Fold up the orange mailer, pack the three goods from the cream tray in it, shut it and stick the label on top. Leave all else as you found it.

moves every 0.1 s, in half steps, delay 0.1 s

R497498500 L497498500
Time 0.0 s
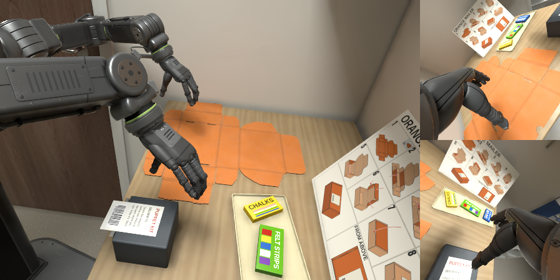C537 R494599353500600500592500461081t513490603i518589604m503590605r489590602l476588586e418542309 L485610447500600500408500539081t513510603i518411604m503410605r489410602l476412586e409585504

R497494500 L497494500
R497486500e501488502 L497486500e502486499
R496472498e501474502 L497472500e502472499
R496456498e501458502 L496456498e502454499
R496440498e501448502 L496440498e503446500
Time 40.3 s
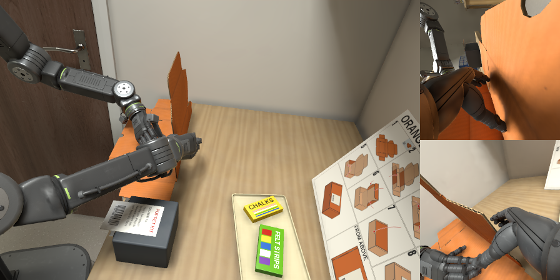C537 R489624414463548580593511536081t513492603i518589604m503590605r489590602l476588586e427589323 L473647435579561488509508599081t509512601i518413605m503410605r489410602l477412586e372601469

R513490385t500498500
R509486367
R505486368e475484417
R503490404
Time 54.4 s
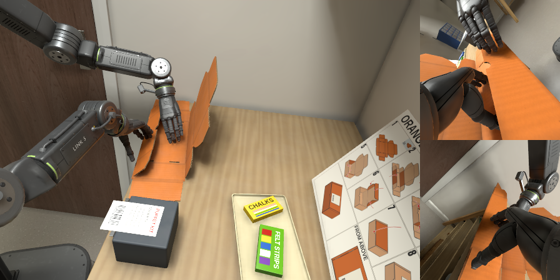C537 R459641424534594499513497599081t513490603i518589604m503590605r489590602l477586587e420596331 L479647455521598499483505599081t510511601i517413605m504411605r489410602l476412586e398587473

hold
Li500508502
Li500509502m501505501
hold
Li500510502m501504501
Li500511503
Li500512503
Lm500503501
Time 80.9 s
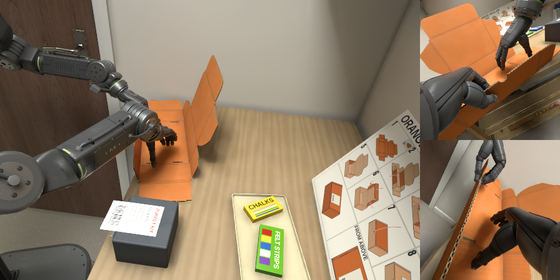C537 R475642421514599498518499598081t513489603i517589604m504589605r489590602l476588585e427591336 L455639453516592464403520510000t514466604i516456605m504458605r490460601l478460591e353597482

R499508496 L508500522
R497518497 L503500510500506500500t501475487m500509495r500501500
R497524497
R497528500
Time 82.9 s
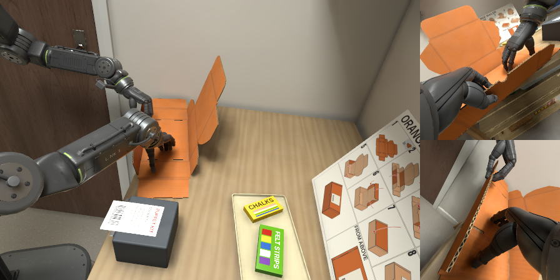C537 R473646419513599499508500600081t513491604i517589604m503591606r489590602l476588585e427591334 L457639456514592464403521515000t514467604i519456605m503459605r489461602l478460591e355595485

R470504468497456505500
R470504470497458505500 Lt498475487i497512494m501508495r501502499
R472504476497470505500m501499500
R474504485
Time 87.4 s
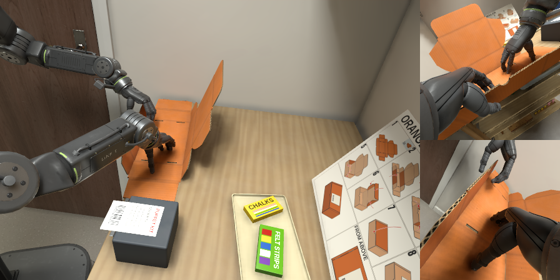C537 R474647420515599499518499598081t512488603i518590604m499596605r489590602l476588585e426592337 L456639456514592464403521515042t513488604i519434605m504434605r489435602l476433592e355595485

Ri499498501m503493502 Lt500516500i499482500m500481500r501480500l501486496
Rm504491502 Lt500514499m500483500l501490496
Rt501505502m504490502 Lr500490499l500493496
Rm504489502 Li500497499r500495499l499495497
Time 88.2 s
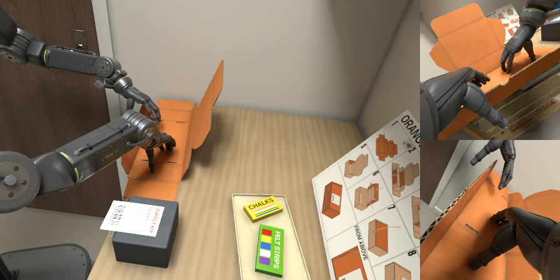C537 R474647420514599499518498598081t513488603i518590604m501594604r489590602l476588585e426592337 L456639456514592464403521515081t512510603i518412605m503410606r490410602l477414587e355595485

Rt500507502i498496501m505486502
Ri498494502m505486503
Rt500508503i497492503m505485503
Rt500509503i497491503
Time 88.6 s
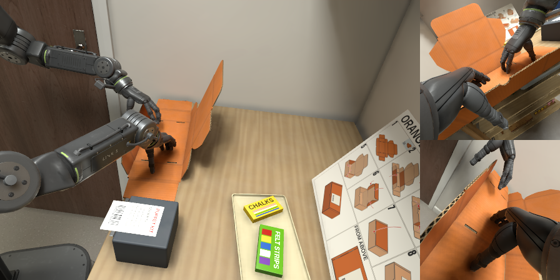C537 R474647421514599499519498598081t514487602i519589604m503592604r489590602l476588585e426592337 L456639456514592464403521515081t512510603i518412605m503410606r490410602l476412586e355595485

R499528493i497491502m505485503
Rt499509503i498491502m504484503
Rt499510503 L503494500
Ri498491502m504484503 L503474500
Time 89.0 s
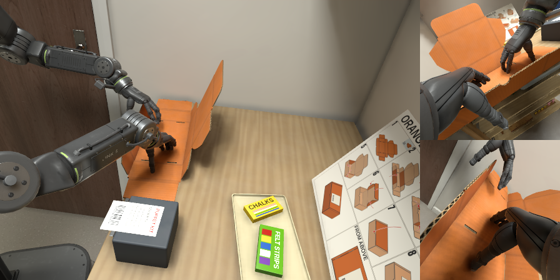C537 R474647421515599500519497598081t513487602i518588604m503592604r489590602l476588585e426592337 L456639456514592464403521515081t512510603i518412605m503410606r490410602l476412586e355595485

Rt499511503i498490502 L503452500
Rm505483503 L503434500
Ri498489502 L504430502
Rt499512503 L510436512504494499500
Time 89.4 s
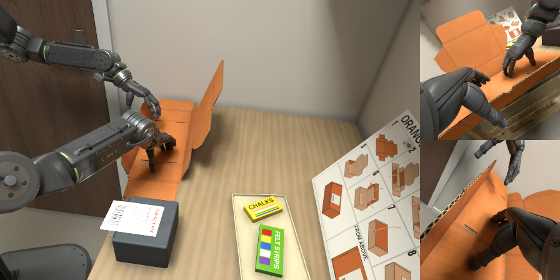C537 R474647421515599500519497598081t513488603i517587605m503591605r489590602l476588585e426592337 L456630456514592464403521515081t512510603i518412605m503410606r490410602l476412586e355593487

Ri499489503m504483503 L520448527509488498500
Rt499512503m504482502 L534468553519476497500
Rt499513503i499489502 L544484575523468496500
Ri500490502 L552494590529462497500
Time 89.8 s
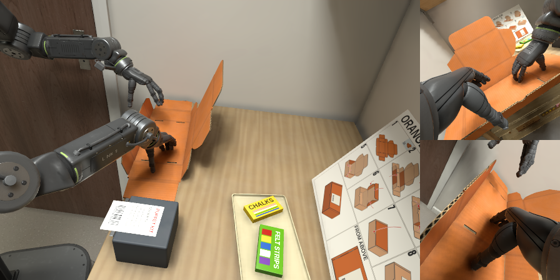C537 R474647421515599500519497598081t513488603i516585605m503591605r489590602l476588585e426592337 L460624463518594473402521507081t512510603i518412605m504410606r490410602l476412586e357592488

L557498596532460494500
L558498597532458494500
L561502595532460494500
Rt500512503 L567512590527464495500
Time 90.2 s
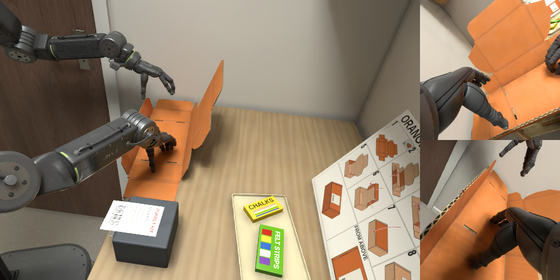C537 R474647421515599500519497598081t512489603i517586605m504590605r489590602l476588585e426592337 L469623479525597493404524489081t512510603i518412605m504410606r490410602l476412586e362594485

Ri501490502 L575528581523472496500
Rm503483503 L586544569
Rt500513503 L592552554
Rm502483503 L588550533504496502500
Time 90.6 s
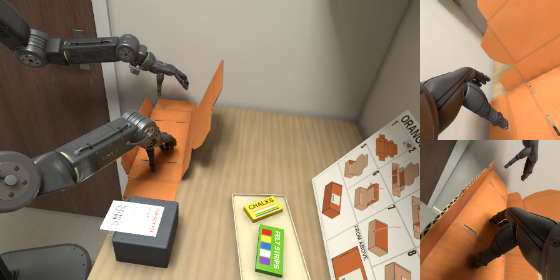C537 R475647421515599500519497598081t512490603i517585605m505589605r489590602l476588585e426592337 L481629492526596504406527480081t512510603i518413605m504410606r490410602l476412586e374594482

L579546517501498504500
Rt500512503 L573540507
L567540499499500506500
Rm501484502 L552548493501500507500
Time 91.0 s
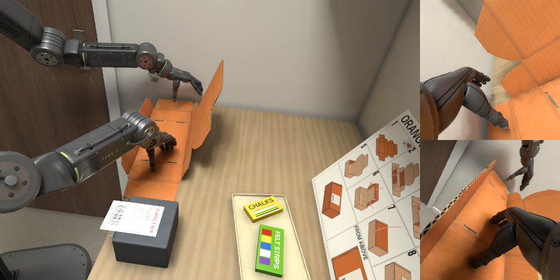C537 R475647421515599500519497598081t512490604i517585605m505589605r489590602l476588585e426592337 L493635494524597504405524479081t512510603i518412605m504410606r490410602l476412586e387591478

Ri501491502 L536552490501500510500
L519542489
hold
Rt501510503 L503510497
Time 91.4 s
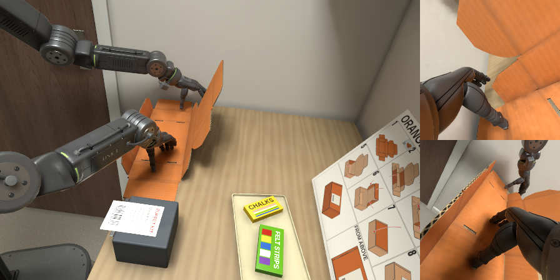C537 R475647421515599500519497598081t512491604i517585605m505589605r489590602l476588585e426592337 L497642493520598504404520479081t512510603i518412605m504410606r490410602l476412586e395588475

Rm500484502
hold
hold
Rt501509502i502491502 L500500487
L498502470
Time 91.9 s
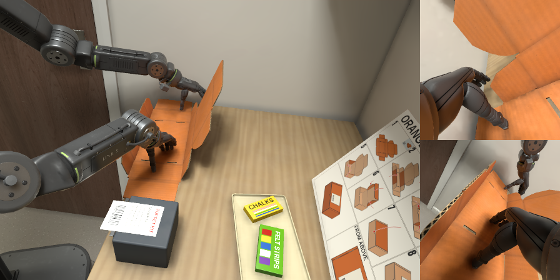C537 R474647421515599500519497598081t512491604i517584605m504589605r489590602l476588585e426592337 L497642493520598504404520479081t512510603i518412605m504410606r490410602l476412586e395588474

Rt501509502m500485502 L497502456
Rt501509502 L493502448
L476502455
L452502464
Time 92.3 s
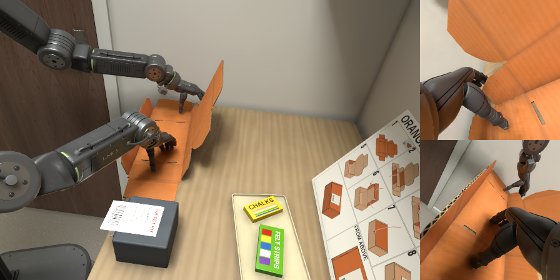C537 R474647421515599500519497598081t512490603i517584606m504589605r489590602l476588585e426592337 L496642486520598505404521479081t512510603i518412605m504410606r490410602l476412586e392592472

Rt502508503i503491502m499485502 L437502477498500501500
L436500486498500504500
L443502491
Rm499486502 L448502491498500507500i500499500
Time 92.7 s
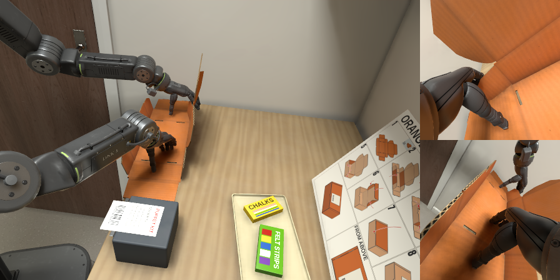C537 R474647421515599500519497598081t512491604i517584606m504589605r489590602l476588585e426592337 L486642483519598504404519479081t512510603i518412604m504410606r490410602l476412586e382596473

Rt502507502i503492502 L448502481498502510500
L443502467496502511500
L450502453497502513500
Rt502506502i504493502 L464504447497500513500
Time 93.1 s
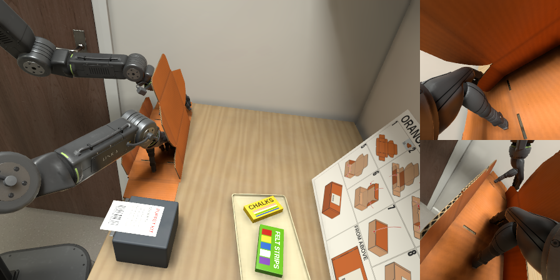C537 R474646421515599501518496598081t512491604i517584606m504589605r489590602l476588585e426592337 L478642480515599503403515479081t512510603i516405602m504410606r490410602l476412586e375599474

Ri504493501 L476508447499500514500i502507503
Rt503504501i504495500m498488501 L485510445499502514500i503510504
Ri504497500l500502499 L491512442i503512505m500503500
Rt503503501i503498500m499493501 L500514438499504508500i506514506m501504500
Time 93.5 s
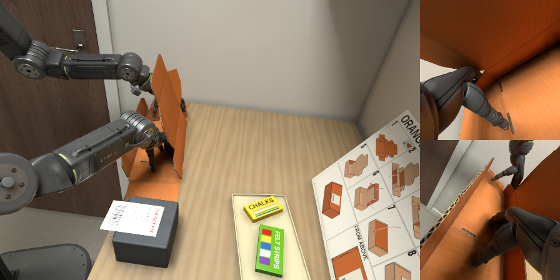C537 R474646421515599502518496598075t512492604i518581606m502580606r489590602l476588585e425592336 L475641474509600501403509477081t512511603i512404600m502407605r489409602l476412586e374600471

Rt503502501i503497502m500499501l500500501 L506514435i507514506m502505500r500501501
Ri502498501m500504500 L510514431i509516507m503505500
Rt501500500i503499501m501507500 L510516437i511518507m503505501r500502501
Ri503507498m501510498l500498501 L508516447i511519507m504505501
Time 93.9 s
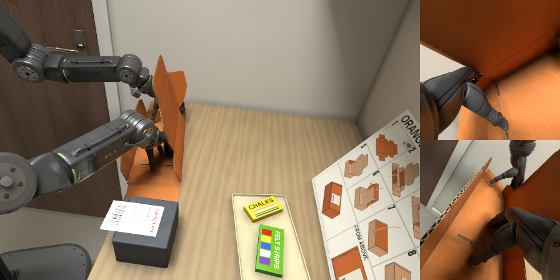C537 R474646421515599502518495598068t515494605i517568609m502580607r489590602l476588585e426592335 L476640468509600499404509474081t512511603i511404601m502409604r489410602l476412586e375601467

Rt498497499m501509499 L505518459i512521507r500501500
Rt498496499i504521497m501506499l500498501 Li512521507m502501501
Ri505525495 L496508477505510503500i512521506m501500500r500499500
Ri505530493l500499501 L490492488509512498500i512521506m500499500
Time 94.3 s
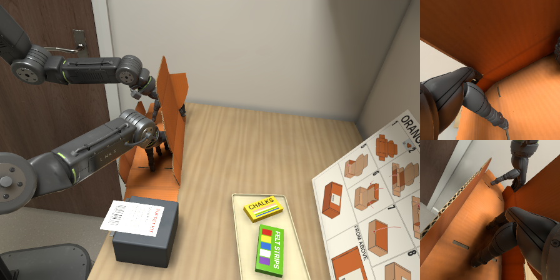C537 R474645420515599501519496598073t513490604i517563609m504589606r489590602l477586587e426592335 L476640467509600499404509474081t512510603i513409603m503411605r489410602l476412586e376601466

Ri506534492 L485470497509512492500
Ri506537490 L485446504511510488500i511519505
R504502499500500500500t500513501i505529493m500486500r500488501l499490504 L510506494498498501500i509517504
Ri504529491l499489504
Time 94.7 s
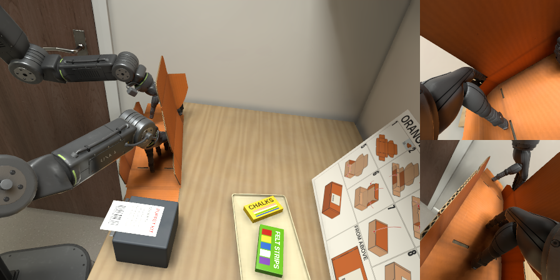C537 R474646419515599501518496598077t513492604i520575608m504587606r489588602l477584588e426592335 L474636467512599501404512476081t512510603i521419607m503410605r489410603l476412586e373602468

Ri502519492 Li505509501
Rt500510500i497495499r500495500l501497502 Li502502500
Rt500508501i496486503l501501500 Li500497499
Rt500501502i496493504m500511500r500512499l500513495 Li499493499
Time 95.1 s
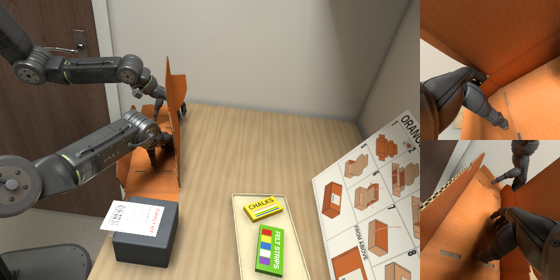C537 R475646420515599501518496598065t513503604i519586603m504575606r489577603l477576591e426592335 L477640467510600499404509473079t512510603i525426608m503410605r489410603l476412586e375602467

Rt501509503i498492504m500508500 Li498490498
Rt500498500i499497501m500498499r500497499l500499500 L499504498i498489497
Rt500500498i500493500 Li498491497
R499502498 Li498492497
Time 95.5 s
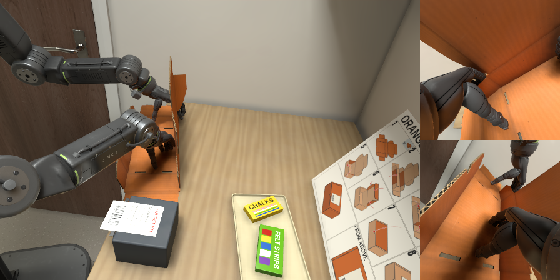C537 R475645420515599501518496598060t513505606i517578606m504577605r489579602l477578590e426592335 L476640466510600499404509474081t512510603i523416606m503410605r489410603l476412586e374602467

Rt500498498 Li497493497
Li497493498
Rt500499500
Li497496498
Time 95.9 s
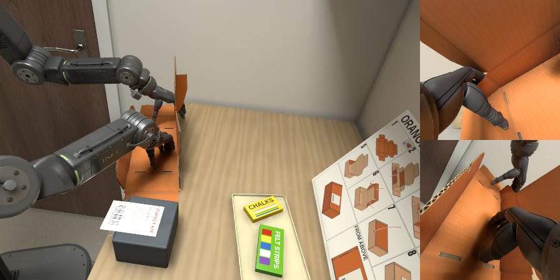C537 R475646420515599501518496598060t513503604i518576606m504575605r489576602l478575592e425592335 L476640466509600499404509474081t512511603i519409604m503410605r489410603l476412586e374602467

hold
hold
Li499501500
hold
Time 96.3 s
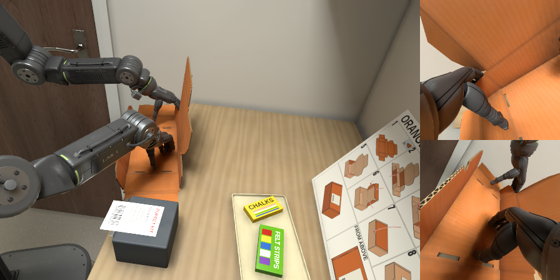C537 R475646420515599501518496598061t513502604i518576606m504575605r489576602l478575592e425592335 L476640467509600499404509474081t512511603i517408603m503410605r489410603l476412586e374602467

Li500502501
Li501502501
Rm500501500l499503499 Li501504502m500501500r500501500
R498498501499504506500t500496500i500505500m500505500r500505500l499506498 Lt500494501i501507502m500506500r500506500l501504502
R500498503500512513500 Lt500489501i501506502m500512500r500512500l501509505
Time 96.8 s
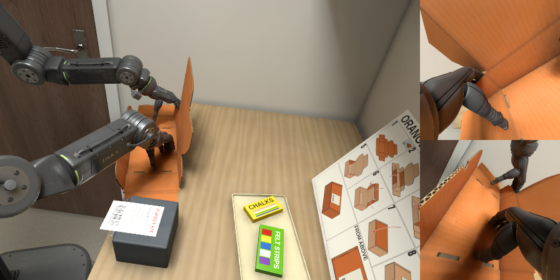C537 R475646420515599501518496598061t513502604i518576606m504576605r489576602l478575592e426592335 L476640467509600499404509474081t512510603i517410604m503411605r489410603l476412586e374602467

R502498506501518520500l499506498 Lt500487501i501504501m500512500
R501498507501522526500 Lt500487500m500512500r500510499l500507503
R502500506500518521500 Lt500498501i500504501m500499500r500503500l500503501
R503502503 Lt500497501i500506501m500497500l500501500
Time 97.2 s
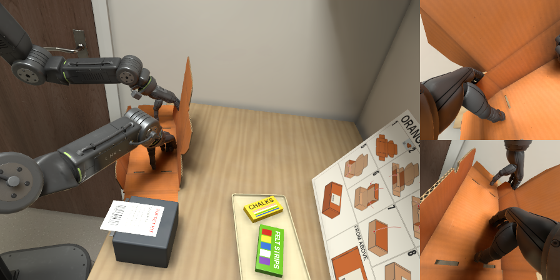C537 R475646421504600500527499596069t513499604i518581606m504580605r489581602l477581589e426592338 L476640467509600499404509474063t512496605i517415605m503425605r489423602l477421590e374602467

R504506502 L504504507504498499500t500495500i500509501m500501500r500499500l500504501
R506510501 L512508524510494494500t500492500i500509501r500505500l500505502
R504514499 L522512542514494488500i500507500
R506516498m499501501 L528512552511496483500t500496500i500504500m500502500
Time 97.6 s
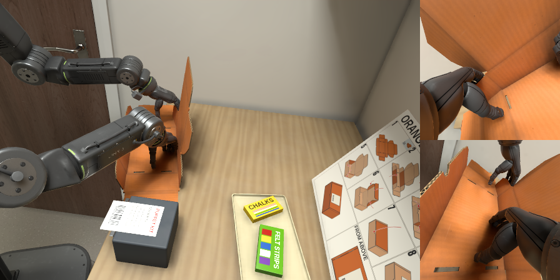C537 R475646422500600500530500595069t513499604i518581606m504580604r489581602l478581589e427591340 L477641469511599502404511473054t512491605i517423606m503425605r489425602l477425591e375601466

R504516499l497502499 L531512550510498478500t500496499i500504500m500503500r500502500l500501500
Rm498502501l499501500 L529512538508498475500t501494499i500504500m500504500l500499500
R503516497 L525510524506498479500t501492499i500506500m500505500l500499500
Rt499501501m498504502 L522508513t500506500i500501499m500502500l500501500
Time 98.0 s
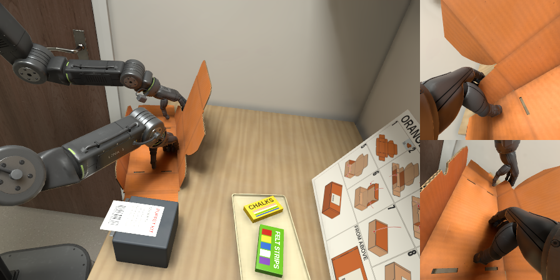C537 R475646422501600501530499595069t513497604i518580606m505578604r489581602l477581590e427591341 L482643476522597508407523472044t513485604i517429606m503429605r489428602l477426592e376601467

Rm497504502 L516504507l500500499
Rm497505502 Lm500499500l500499499
Ll500500499
Rt498502500m497507501 Ll500501500
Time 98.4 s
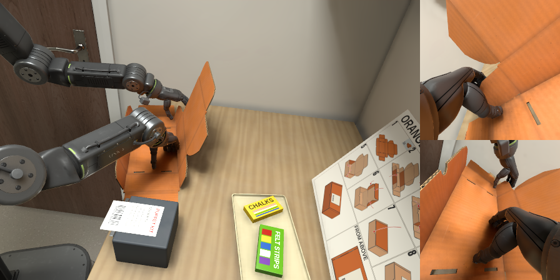C537 R476646422501600501530499595070t513497605i518580606m504578605r489581602l477581589e427591341 L485643477526596509408527472049t513491605i517429605m503430605r489429602l477426591e377601466

hold
Rt498503500m496508501
hold
Rm496508501
Rm496509502 L502502499
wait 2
R502518496t498503500m496509501 L503502500
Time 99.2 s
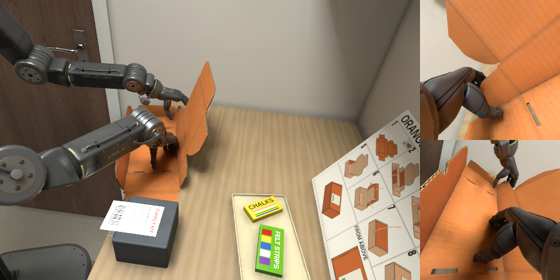C537 R476646422501600501530498595070t513498604i518581606m503579605r489581602l477582589e427591340 L485643477526596509408527472050t513492605i517429605m503429605r489429602l477427591e377601466

hold
Rm496509501
Rt497503501m496510501
hold
L499506498
Rm497510500 L494512499500502500500
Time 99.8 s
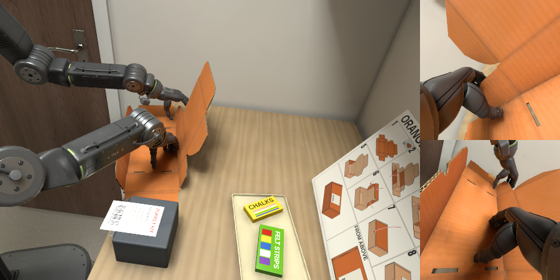C537 R475646422501600501530498595070t513498605i518581606m503580606r489581602l477582589e427591340 L485643477526596509408527472050t513492605i517429605m503429605r489429602l477427591e378601466

Rt499501500m499505500 L489514499
Rt500506501i500497501m500499500 L486514499
Rt500512501i500494501m501496500 L483514498
Rt500516501i500492501m501495500 L480512498t499506500
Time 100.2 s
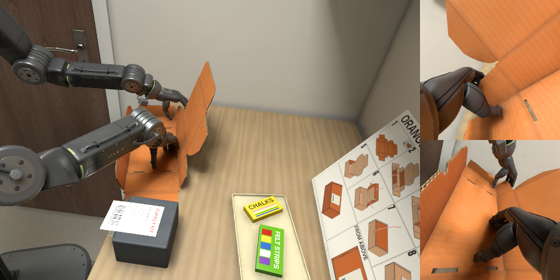C537 R476646422501600501530499595070t513498605i518580606m503581605r489581602l477582589e427591341 L483644477526596508408527473045t513487604i517429605m503429605r489429602l477427591e376601466

L477512498t499509500
L476510499t499512500
Rt499514501 L476510499t499514500
Rt499513501i499494501 L476510499t498515501i501501501
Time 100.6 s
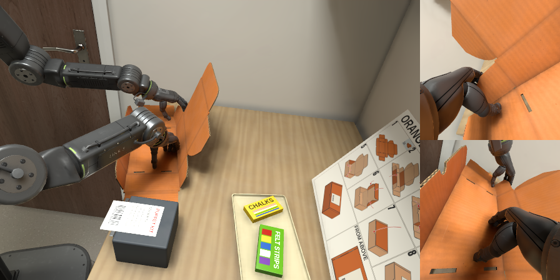C537 R476646422500600500530499595068t514499605i518579606m504580605r489581602l477581589e427591341 L480644476526596508408528473043t514484604i517428605m503429605r489429602l477427591e372602467

Rt499512501m500497501 Lt498516501i501502501
Rt499511501i499495501 Lt498516500
Ri499495500 Lt498516499i500503500
Lt498517499i500503500
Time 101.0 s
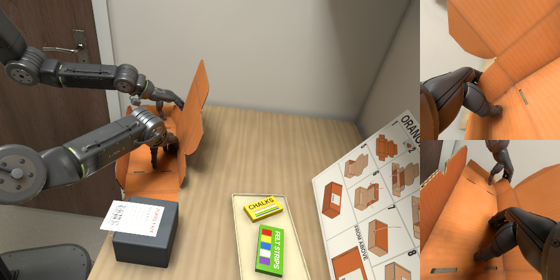C537 R476646422501600500530499595067t513500605i518579606m504580605r489581602l479581589e427591341 L478644476526596508408528473046t513488605i518428606m503429605r489429602l477427591e371602467

Rt500513500i500494500 Lt498517499
Rt500512500i500495500 Lt498517499
Rt499510500i500496500 L485508494498498507500t498517499
Rt499508500i500498500m500498500 L470498486496494517500t498518499
Rt499506500i500499500m500499500 L460494477495492519500t500503500i500502500m500501500r500505500l500505500
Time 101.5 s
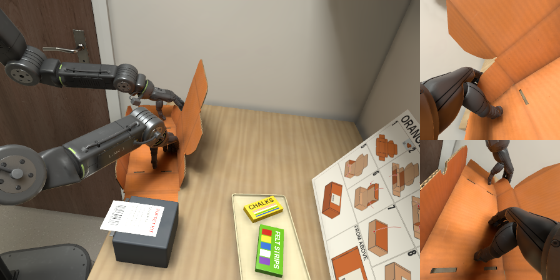C537 R476646422501600500530499595066t514500605i518577606m504580605r489581602l479581589e427591341 L477644476525597508407526472050t512492605i518430606m503429605r489429602l477427591e370603467

Rt499504500i500501500 L460494468496490517500t501488499i499506499m500503499r500506500l500506500
Rt499503500 L465494461496492514500t502469497i499511499m500506499
Rt499502500i500502500m500500501 L468496459497492513500t503463492i499517498m500509499
Rt499501501 L474498457497494513500t500506500i501495500m500497500r500495500l500495500
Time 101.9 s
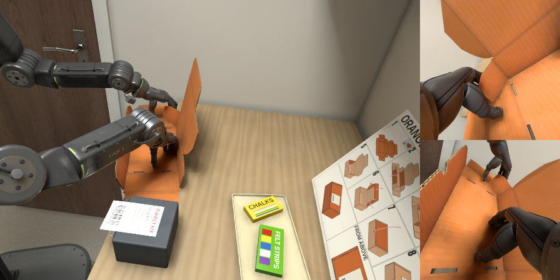C537 R476646422501600501530499595066t513500604i517577606m504580605r489581602l480581589e427591341 L471642471516599506407517467033t513480604i517436605m503433604r489434602l477433591e367604464

L483500454496496511500i501489501m500494501
Rt499500500 L491500452496500511500t497525503i501485501m500493501
Ri500501500 L496502451496500511500t499511501i501491500
Rm500501501 L505500444498502510500t500503500e522500489
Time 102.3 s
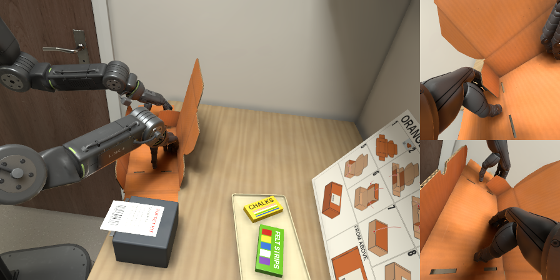C537 R476646422501600500530499595067t513499605i517579606m504579605r489581602l479580589e427591341 L468642464510599504407511465051t512492605i518427605m503430605r489429602l477428591e367605460

Rt499500500 L517500433498500507500e533496493
L522500440i501501500e533494493
L518500459t500499500i501502500
L509502479i501503500
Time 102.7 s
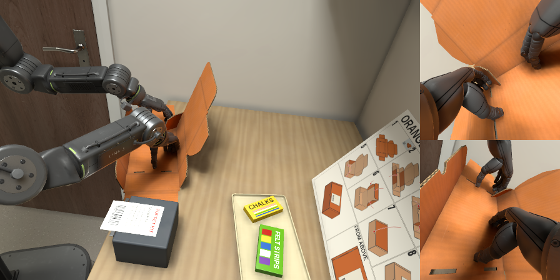C537 R476646422501600501530499595067t513499605i518578606m504579605r489581602l477581589e427591341 L470642455506600503407507465053t513492604i518425605m503429605r489429602l477428591e372605458

Li500503500
Li500503500
hold
hold
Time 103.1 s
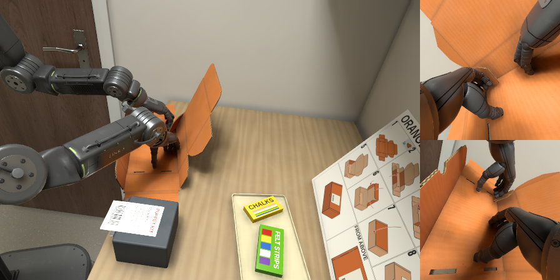C537 R476646422501600501530499595067t514499605i518579606m504579605r489581602l477582589e427591341 L470642453506600503407507465050t513492605i518429605m503429605r489429602l477428591e372605458

Lt500497500i500504500m500503500r500503500l500504500
Lt500496500i500503500m500501500r500505500
Lt501484498i499509499m500505499
Lt502471493i499515498m500508498
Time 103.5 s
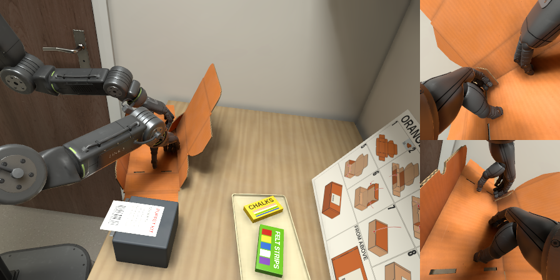C537 R476646422501600501530499595067t514499605i518579606m504579605r489581602l477582589e427591341 L470642453506600503407507465045t513489605i518432605m503431605r489432602l477431591e372605458

Lt503467490i499518497m500511498
Lt499509501i501496501m500500501
Li501488502
Lt498524506i501483503
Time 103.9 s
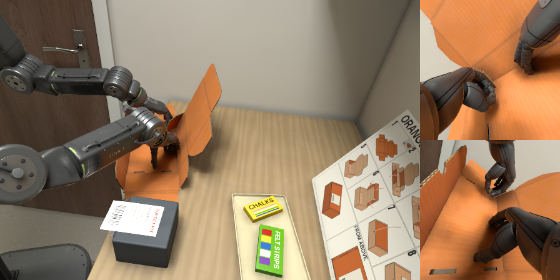C537 R476646422501600501530499595067t514499605i518579606m504579605r489581602l477582589e427591341 L470642453506600503407507465016t514469601i517443604m503438604r489434602l477432591e372605458

Li501489501
Li501493500
hold
Li500499500
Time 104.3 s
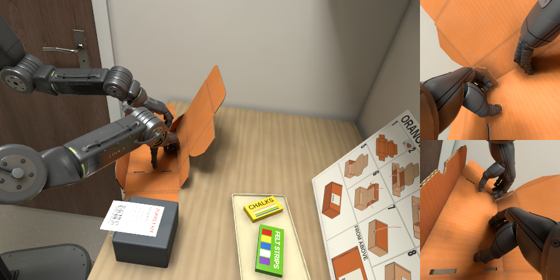C537 R476646422501600501530499595067t514499605i518579606m504579605r489581602l477582589e427591341 L470642453506600503407507465042t512487605i518430606m503435605r489434602l477432591e372605458

L497496503502502499500
L481476508504506492500i500501500
L462452514506510485500i500502500
L448420512506516479500i500503499
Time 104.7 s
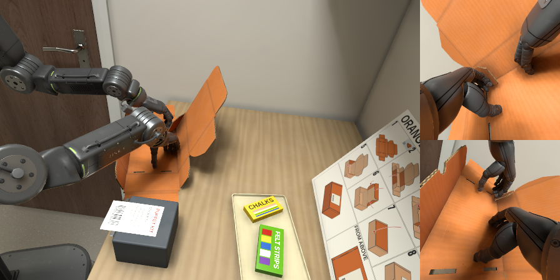C537 R476646422501600501530499595067t514499605i518579606m504579605r489581602l477582589e427591341 L469641454508600504406509466042t513487605i518430606m503434605r489434602l477432591e368605460

L439402504506518479500i500503499
L416418490505522478500i500503500
L393450472503522479500
L382486450502518480500
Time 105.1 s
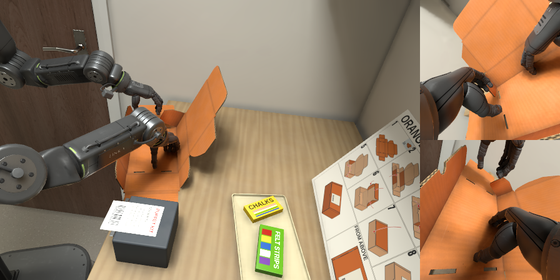C537 R476646422501600501530499595067t514499605i518579606m504579605r489581602l477582589e427591341 L459627454521598506405521476040t513487605i518434605m503434605r489434602l477432591e354604466

L391506438499512483500
L422512448e411492481
hold
R499518496498500501500
